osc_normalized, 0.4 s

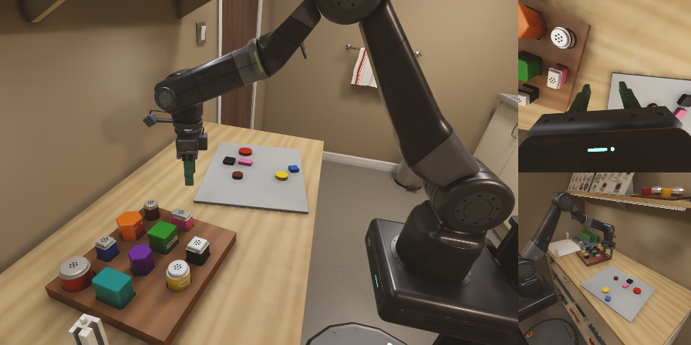R 657 -63 108, 0 0 -100, 32 -95 0, 53. Camera 384 537 497, 13 -86 -50, -98 -20 8

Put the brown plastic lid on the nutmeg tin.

[-0.234, -0.537, -0.067, -0.002, 0.001, -0.051, 0.04]
